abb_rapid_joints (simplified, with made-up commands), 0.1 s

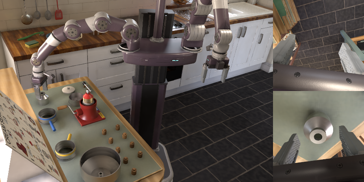R joints 89 74 19 45 -1 42 17, 70 -709 85, -1 0 -100, 97 -26 -1, 84. L joints 2 13 14 112 0 41 -2, 404 196 363, 0 0 -100, 0 100 0, 94. Torso joints 924. Base. Camera 1521 -371 1012, -84 14 -53, 12 99 6
T_ROB_R: MoveAbsJ [88.7,74.3,18.6,44.9,-0.6,42.0,16.8], v10, fine, tool0;
T_ROB_R: g_MoveTo 83.9;
T_ROB_L: MoveAbsJ [1.6,13.1,14.1,111.6,0.1,41.3,-1.7], v10, fine, tool0;
T_ROB_L: g_MoveTo 94.0;
Set_torso [924.1];
Set_base [0.0,0.0,0.0];

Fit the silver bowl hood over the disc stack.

T_ROB_R: MoveAbsJ [88.8,79.0,17.4,41.7,-0.6,41.3,16.8], v200, fine, tool0;
T_ROB_L: MoveAbsJ [1.7,13.1,14.1,111.6,0.0,41.2,-1.7], v10, fine, tool0;
Set_base [-0.1,-0.1,0.0];
